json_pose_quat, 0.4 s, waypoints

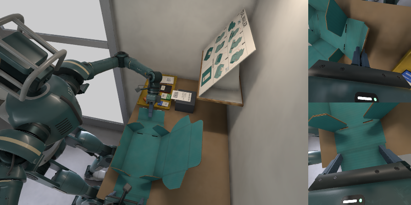R 420 -234 818, 5 58 -81, 100 -8 0, 110. L 445 189 858, -4 -53 -85, 5 84 -53, 2. Base. Camera 565 -461 1637, -10 69 -72, 99 15 0
{"right": {"position": [0.420, -0.234, 0.818], "rotation": [0.209, -0.697, -0.647, -0.226], "gripper": 0.110}, "left": {"position": [0.445, 0.189, 0.858], "rotation": [0.012, -0.030, -0.960, 0.277], "gripper": 0.002}, "base": [0.000, 0.000, 0.000]}

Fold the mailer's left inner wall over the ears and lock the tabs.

{"right": {"position": [0.419, -0.234, 0.808], "rotation": [0.203, -0.697, -0.651, -0.223]}, "left": {"position": [0.446, 0.177, 0.877], "rotation": [0.009, -0.025, -0.978, 0.206], "gripper": 0.000}}
